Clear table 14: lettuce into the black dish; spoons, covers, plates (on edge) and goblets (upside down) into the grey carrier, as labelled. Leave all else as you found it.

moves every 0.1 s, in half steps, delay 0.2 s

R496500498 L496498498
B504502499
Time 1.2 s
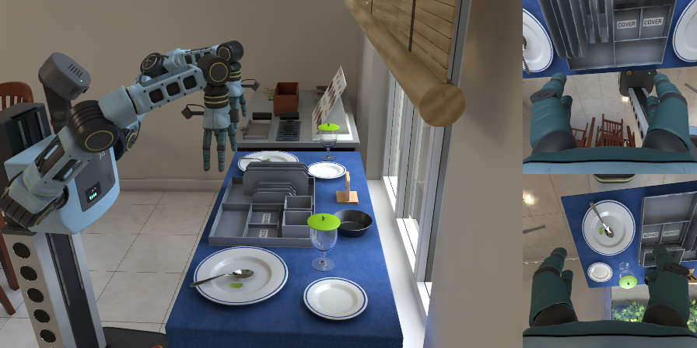C525 R469611524500600500518500598112t519434631i519566631m481566631r481434631e401579496 L472619624500600500482500402112t519566631i519434631m481434631r481566631e404581655

B513506495
B525511490
L507504500 B536516485
B545520482
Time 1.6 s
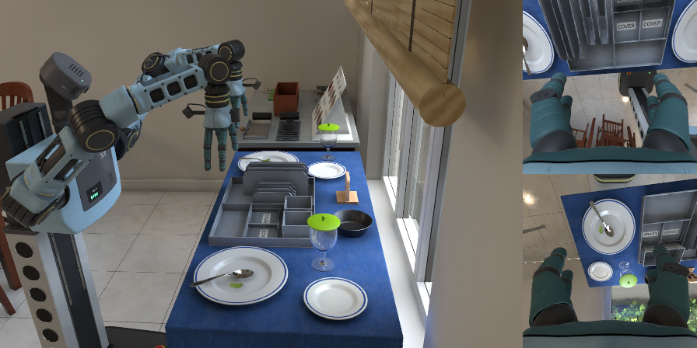C525 R473610523501600500520500598112t519434631i519566631m481566631r481434631e406579497 L477618623500600500480500402112t519566631i519434631m481434631r481566631e411581655

B550522480
B550523480
B547521482
B540518484
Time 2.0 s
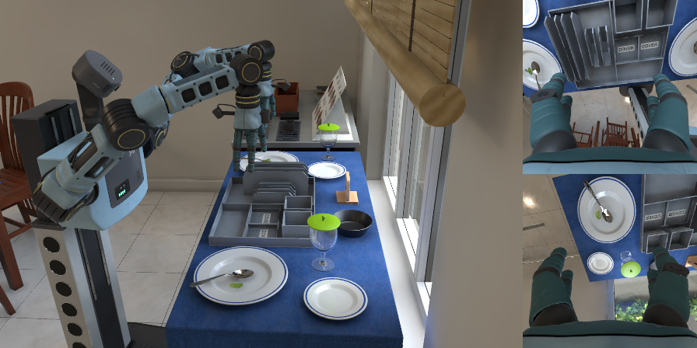C525 R491611522500600500524500597112t519434631i519566631m481566631r481434631e419579498 L500619621500600500476500403112t519566631i519434631m481434631r481566631e431581656

B530513488
B518508492
hold
hold
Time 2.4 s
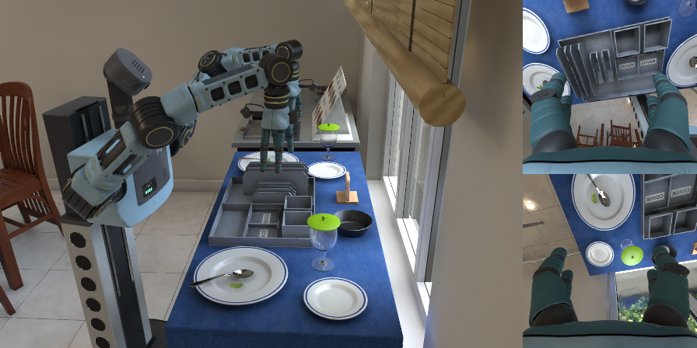C525 R507611519500600500529500596112t519434631i519566631m481566631r481434631e435578498 L520619618500600500471500404112t519566631i519434631m481434631r481566631e455581657

hold
hold
hold
hold
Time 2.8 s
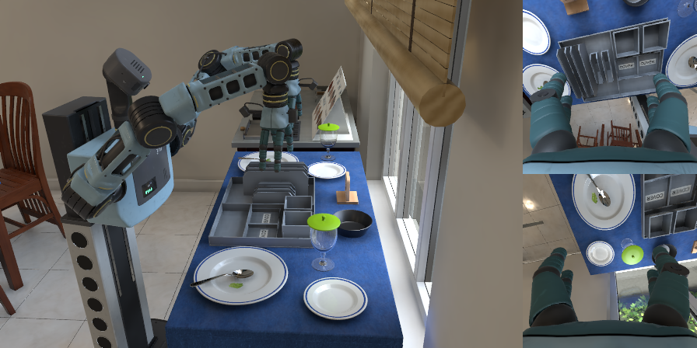C525 R505610519500600500529500596112t519434631i519566631m481566631r481434631e435578499 L518618618500600500471500404112t519566631i519434631m481434631r481566631e455581657

hold
hold
hold
hold
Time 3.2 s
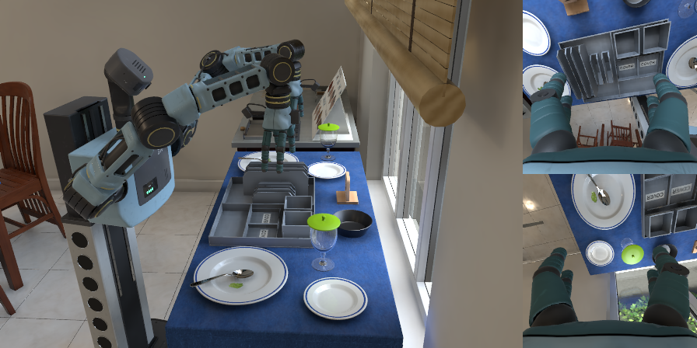C525 R506611519500600500529500596112t519434631i519566631m481566631r481434631e435579499 L519619618500600500471500404112t519566631i519434631m481434631r481566631e455581657

hold
hold
hold
hold
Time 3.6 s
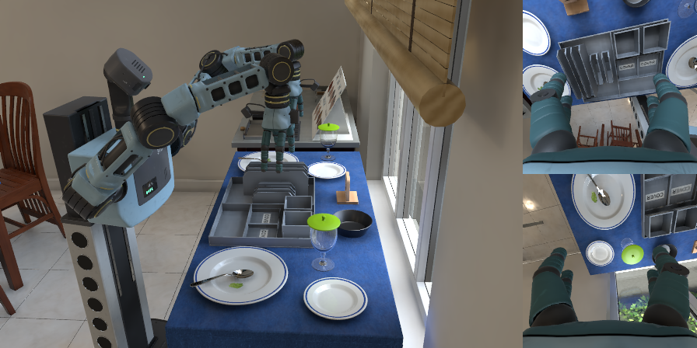C525 R506611519500600500529500596112t519434631i519566631m481566631r481434631e436579499 L519619618500600500471500404112t519566631i519434631m481434631r481566631e455581656

L499498498
L507502503501500494500
L519506509502502489500
L532508517504504478500e492498506
L546510524505506469500e487496506
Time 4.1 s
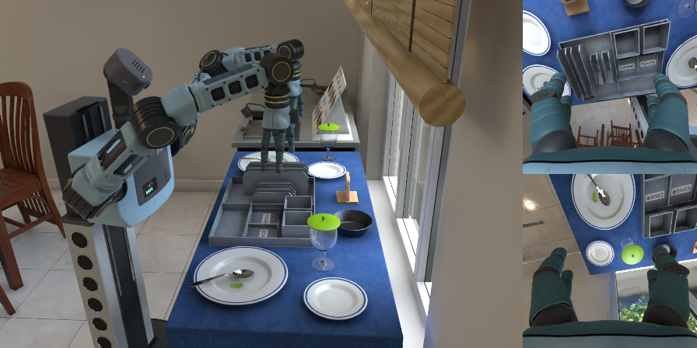C525 R506611519500600500529500596112t519434631i519566631m481566631r481434631e436579499 L520619618500600500471500404112t519566631i519434631m481434631r481566631e456581656

L560510533508510460500e481494508
L576510542513514452500e479496512
L587506551517520444500e474496516
L596500559523528435500e469496519
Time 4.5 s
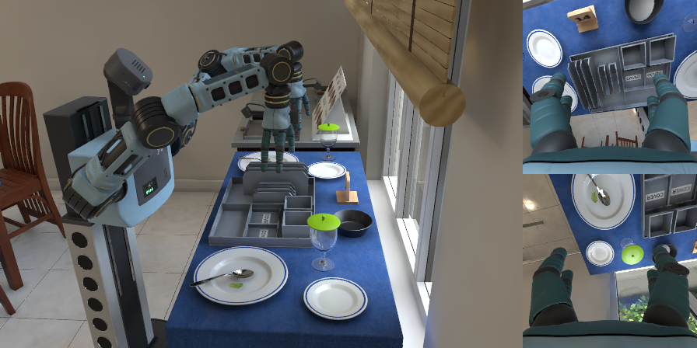C525 R506611519500600500529500596112t519434631i519566631m481566631r481434631e436579499 L528621622517599503469508405112t519566631i519434631m481434631r481566631e453581658

L598492563528536429500e465498523
L598482563534546424500e462500527
L592474557541556422500e459502529
L580468547548566422500e456506531
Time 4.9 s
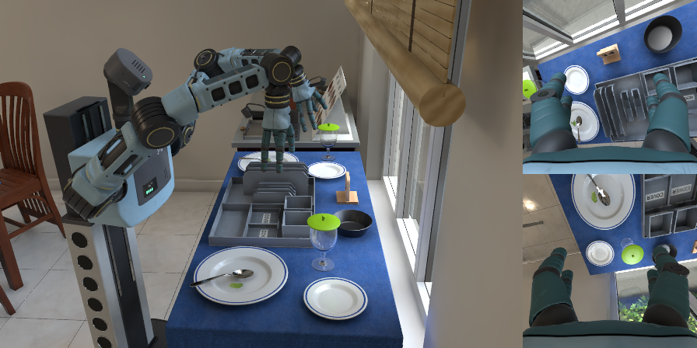C525 R506611519500600500529500596112t519434631i519566631m481566631r481434631e436579499 L542621630544589508463526411112t519566631i519434631m481434631r481566631e449581660

L562464529553576423500e452508532
L541460513562586422500e448514534
L514454500574596418500e442520539
L488444496596606410500
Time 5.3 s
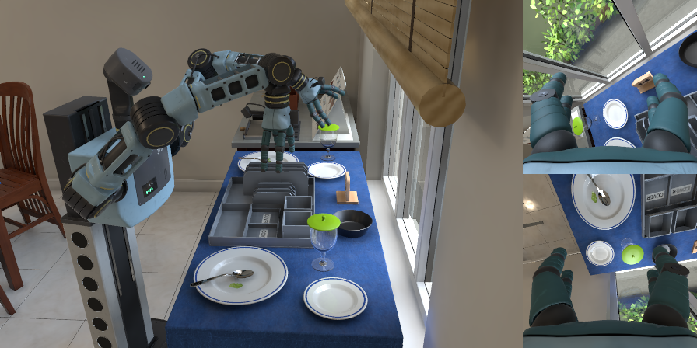C525 R506611519500600500529500596112t519434631i519566631m481566631r481434631e436579499 L558616639581558504455566440112t519566631i519434631m481434631r481566631e441582666

L461432511625608399500
L441426537657600389500
L430438567683582381500
L430466591699564379500
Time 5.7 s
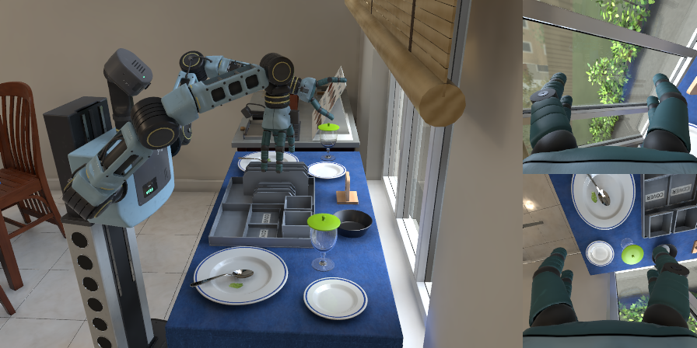C525 R506611519500600500529500596112t519434631i519566631m481566631r481434631e436579499 L558605640594520474481598507112t519566631i519434631m481434631r481566631e430587673

L434508603705550382500e464596553
L440554606707544388500e478598545
L445600603705544399500e491602539
L450642599702550411500e501596529
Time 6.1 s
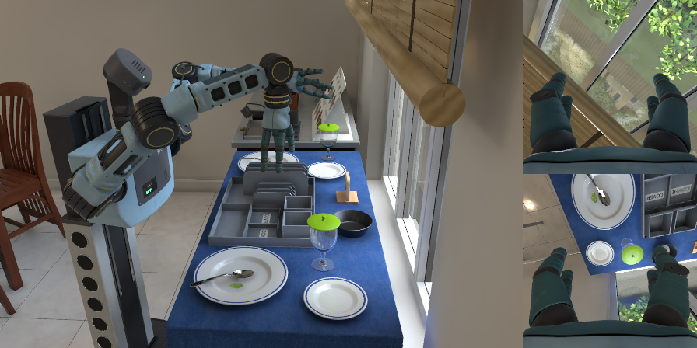C525 R506611519500600500529500596112t519434631i519566631m481566631r481434631e436579499 L548599651587502451542548577112t519566631i519434631m481434631r481566631e423596680

L452674595697558425500e512586521
L454694594688570440500e525580514
L451700596679580454500e534574510
L447698599666588471500e541564506
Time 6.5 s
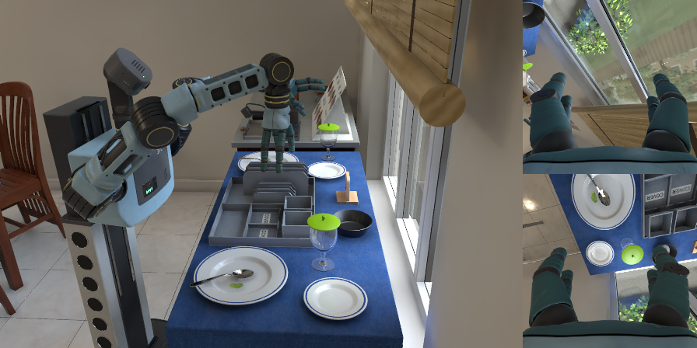C525 R506611519500600500529500596112t519434631i519566631m481566631r481434631e436579499 L539622668576525440556429542112t519566631i519434631m481434631r481566631e422615686

L442684605652594486500e543556502
L436666607636598499500e546544499
Re505504504 L433640609622598509500e547534494
L430614609607596520500e546524492
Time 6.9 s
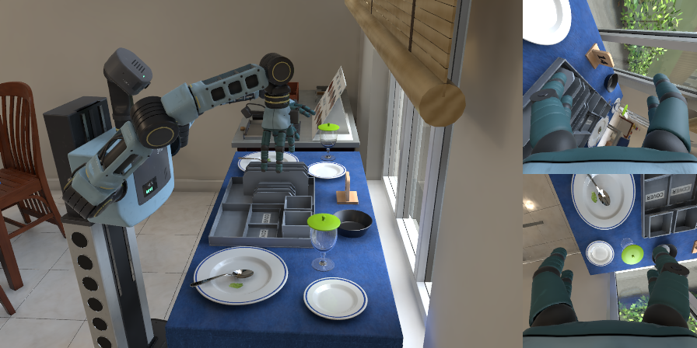C525 R506611519500600500529500596112t519434631i519566631m481566631r481434631e436579499 L530653683556565449539425447112t519566631i519434631m481434631r481566631e428624686

Re502502503 L429586607590590527500e544518493
L428560600578582533500e544514489
L433536592563572537500e539508489
L437520581551562537500e535502490
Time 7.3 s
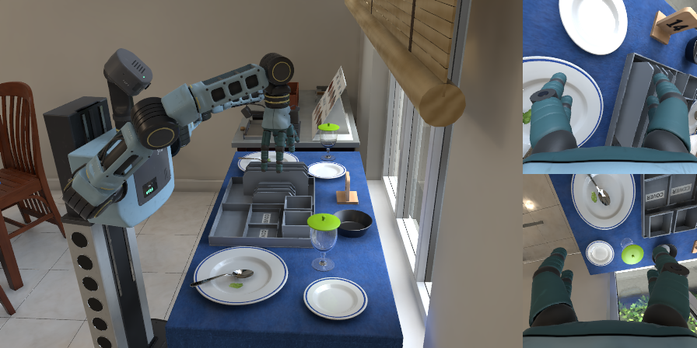C525 R506611519500600500529500596112t519434631i519566631m481566631r481434631e436579499 L519673700527592473503471404112t519566631i519434631m481434631r481566631e434628686

L446506570541552534500e530500491
L454498557531542530500e526498492
L464494543523532525500e520498493
L472492530516522518500e515498494
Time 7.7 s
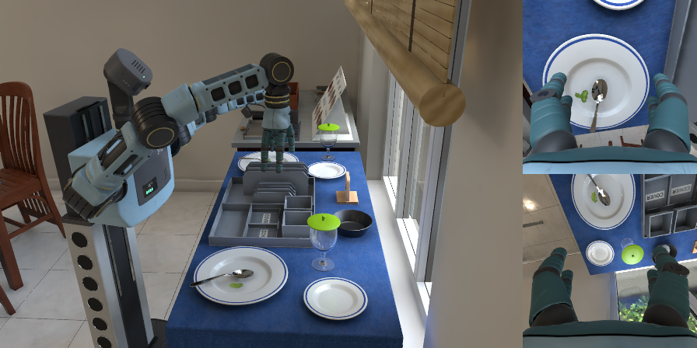C525 R506611519500600500529500596112t519434631i519566631m481566631r481434631e436579499 L509677713503600494473495404112t519566631i519434631m481434631r481566631e438628685

L483494517e511498495
Le507498495
hold
hold
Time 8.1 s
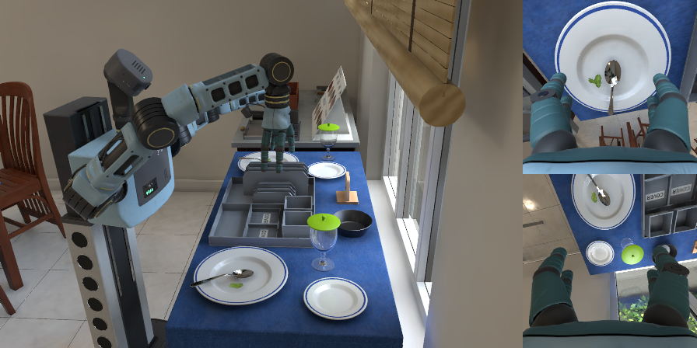C525 R506611519500600500529500596112t519434631i519566631m481566631r481434631e436579499 L505676719493600502462499408112t519566631i519434631m481434631r481566631e439628684

hold
hold
hold
hold
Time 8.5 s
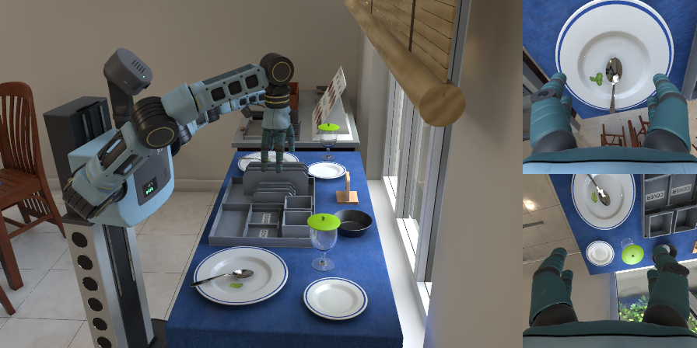C525 R506611519500600500529500596112t519434631i519566631m481566631r481434631e436579499 L504676719492600503462500408112t519566631i519434631m481434631r481566631e440628684

hold
L496494498
L495494496
hold
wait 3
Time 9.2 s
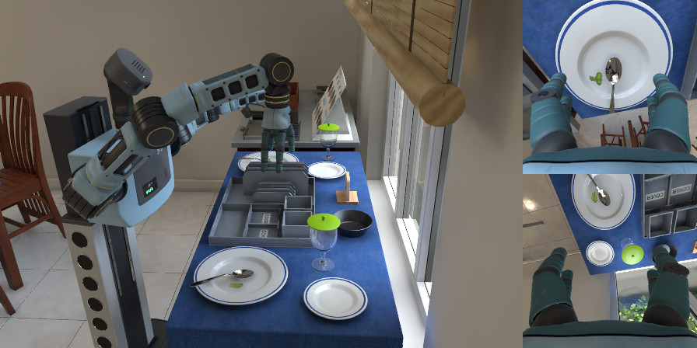C525 R506611519500600500529500596112t519434631i519566631m481566631r481434631e436579499 L504676719492600503462500408112t519566631i519434631m481434631r481566631e439628684

L497498500
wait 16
R490512497500498500500t500504500i500496500m500496500r500504500 L488506501t500495500i500505500m500505500r500495500
R480530497500494500500t500512500i500488500m500488500r500512500 L476516505t500488500i500512500m500512500r500488500
R465560495501486502500t500512500 L452536512t500488500i500512500m500512500r500488500
R447588494500478503500t500511500i500489500m500489500r500511500e464484428 L429552518501502502500t500489500i500511500m500511500r500489500e439530511
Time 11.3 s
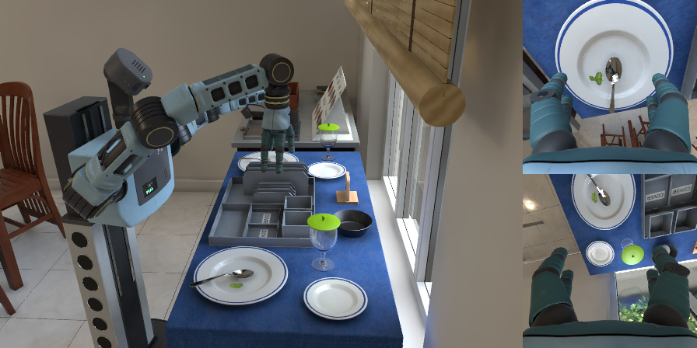C525 R506612519500600500528500596106t519439632i519561632m481561632r481439632e435578497 L503677719492600503462500408105t519560631i519439631m481439631r481561631e438629685

R434612493501472504500t500511500i500490500m500490500r500510500e464494415 L414566524t500489500i500511500m500511500r500489500e426536510
R425628494501470504500t500511495i500489498m500489498r500511498 L411568524t500489495i500511497m500511497r500489497
R422636494501468504500t500511491i500489494m500489494r500511494 L425560519500500500500t500489489i500511492m500511492r500489492
R421640495501468504500t500517482i500488487m500488487r500512487 L443544513t500483483i500514486m500514486r500486486
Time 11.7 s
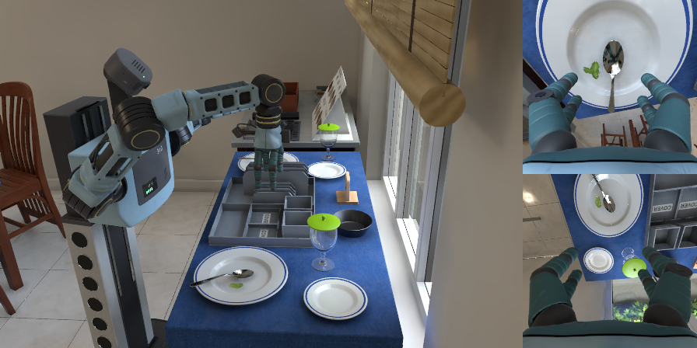C525 R497628518498600499516501599077t519455631i519548631m481548631r481452631e429576485 L492686722492600504461500408076t519545630i519453631m481453631r481547631e428633686

R421640495501466504500t500514485i500484483m500484483r500516483 L464524508t500486485i500516483m500516483r500484483
R419640493502466506500t500511488i500487485m500487485r500513485 Lt500489489i500513486m500513486r500487486
R419640493502466506500t500508493i500490489m500490489r500510489 Lt500492494i500509490m500509490r500491490
R419640493502466506500t500508496i500492493m500492493r500508493 L497500500t500492496i500508494m500508494r500492494
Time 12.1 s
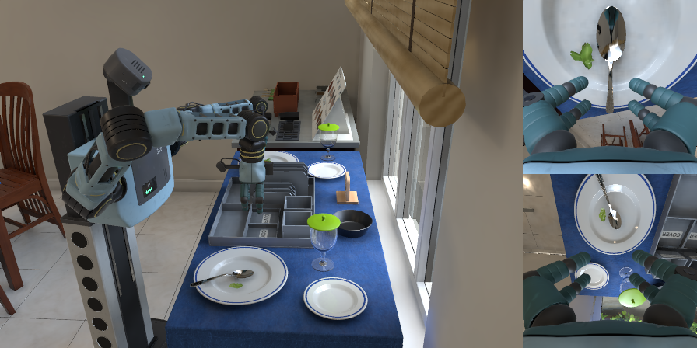C525 R486650517497600499498501600042t519472613i519531616m481531616r481469616e426578476 L485692724492600503461500408041t519528612i519470615m481470615r481530615e422636686

R419640493502468506500t500509498i500492496m500492496r500508496e516544460 Lt500491498i500509497m500509497r500492497
R421638495501468504500t500505500i500490498m500490498r500510498e522552462 Lt500494500i500509499m500509499r500491499
R423634495501468504500t500501500i500499499m500499499r500501499e527564459 Lt500496500i500506499m500506499r500494499
R428624495501470504500t500504498i500493496m500493496r500507496e528570463 Li500502499m500502499r500498499
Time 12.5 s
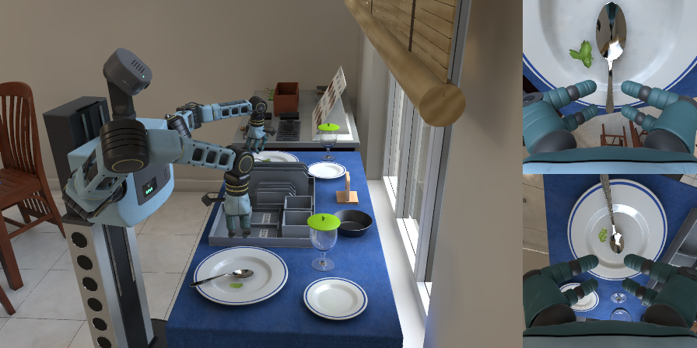C525 R474672516494600498480501598023t519482609i519521609m481521609r481479609e427584469 L485692725492600503461500408021t519518609i519480609m481480609r481520609e422635686

R440600496501476504500t500502500i500497500m500497500r500503500e525570465 Lt500495497i500506496m500506496r500494496
R458572496501484502500t500504498i500493497m500493497r500507497 Lt500499500i500501500m500501500r500498500
R474542498500490500500t500507496i500489494m500489494r500511494 Lt500501501r500499501
Rt500501500i500498500m500498500r500502500 Li500499502m500499502
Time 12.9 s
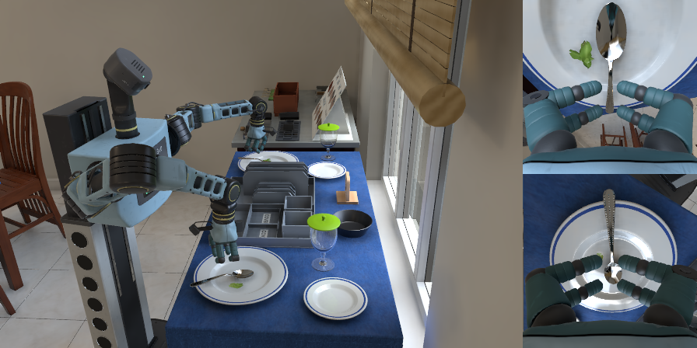C525 R464689516492600497467500594015t519485608i519516608m481516608r481484608e431594464 L485692724492600503461500408013t519514608i519485607m481485607r481515607e422635686

Rt500497502i500503503m500503503r500497503
hold
hold
Rt500499501
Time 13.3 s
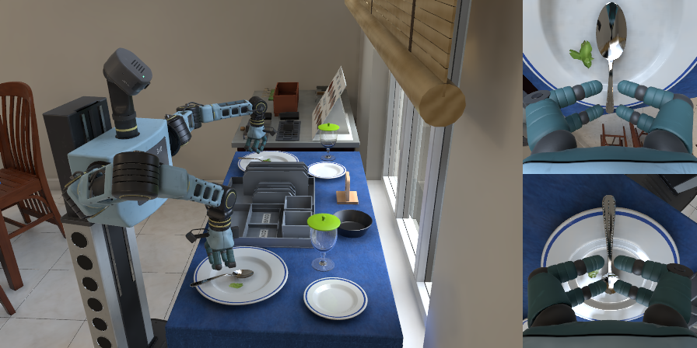C525 R463692516492600497465500594013t519485608i519514608m481514608r481486608e431596463 L485692725492600503461500408016t519516609i519484609m481484609r481516609e422635686

hold
hold
R498498497
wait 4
R497514500e505518494 L496512498
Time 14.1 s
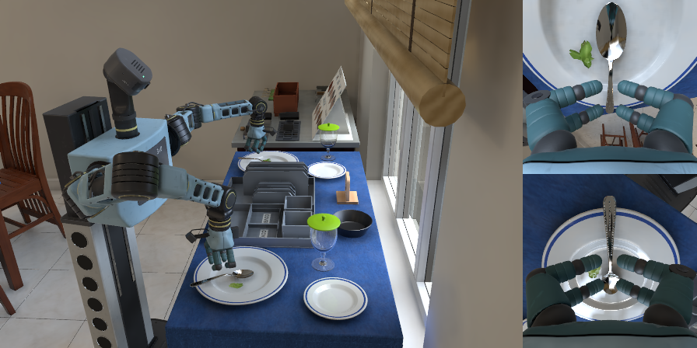C525 R463692515492600497465500594016t519484609i519516609m481516609r481484609e431596463 L485692724492600503461500408016t519516609i519484609m481484609r481516609e422635686

R499530498e512536489 L495528496
R499546498e517544490 L493544497500502497500
R500554500e521550492 L495550496
R500550507502506499500e522550497 L496548491500498497500
R500540517502514499500e522542504 L497540482500490500500
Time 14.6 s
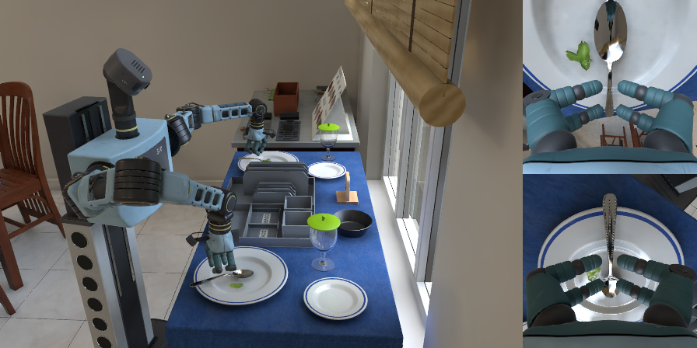C525 R463696515492600497465500594016t519484609i519516609m481516609r481484609e433602462 L484696724492600504461500408016t519516609i519484609m481484609r481516609e421636686

R501524533502528499500 L500524468500480500500
R505512548500540500500 L500512456500470500500
R506504557500548500500 L500502444499462498500
R507500561500550500500 L499500440499458498500e482512498
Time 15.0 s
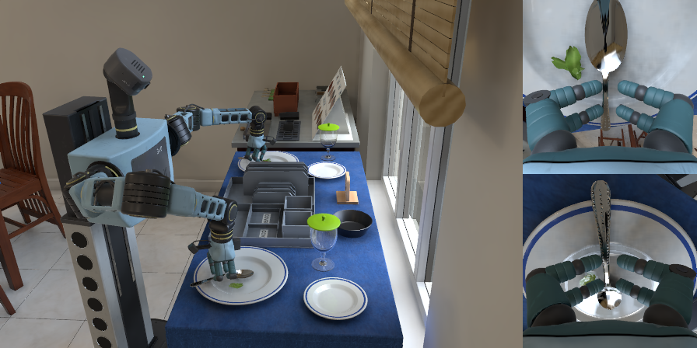C525 R463703518492600498473500596016t519484609i519516609m481516609r481484609e437607463 L484703721492600503466501406016t519516609i519484609m481484609r481516609e420637686

R507498561502550499500 L499498440499458498500e484510499
R506498557500546497500 L501496443500460500500e489510498
R505498545500538497500 L499496454500468500500e492506499
R503498532502528499500 L500496466500478500500e496508498
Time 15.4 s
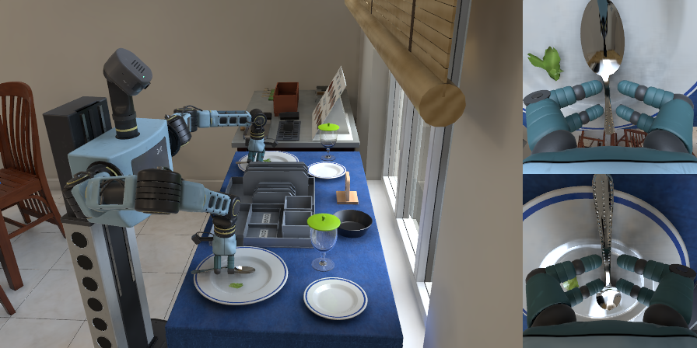C525 R464703528491600500499500600016t519484609i519516609m481516609r481484609e442607470 L485703712492600502487501401016t519516609i519484609m481484609r481516609e417639686

R501498519 Le499506498
L497498490498494501500
R498500504500502500500
R497500500
